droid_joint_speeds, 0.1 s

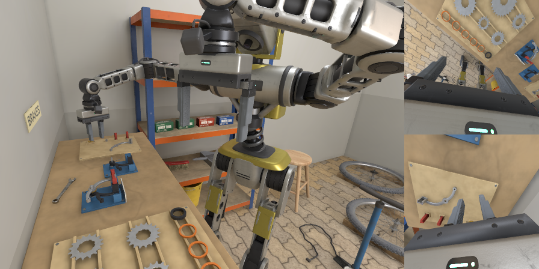R joints 23 94 -35 91 94 -77 -90, 342 -546 946, 0 0 -100, 100 -2 0, 34. L joints 114 26 -93 80 -69 101 -124, 476 111 1167, 0 0 -100, 0 -100 0, 110. Torso joints 448. Base. Camera 785 310 1283, -77 -54 -34, -59 81 4

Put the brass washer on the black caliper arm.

[0.00, -0.12, -0.04, -1.02, 0.18, -0.09, -1.18, 0.69, 0.00, 0.00, 0.00, 0.00, 0.00, 0.00, 0.00, 0.00, 0.000, 0.000, 0.000, 0.00]
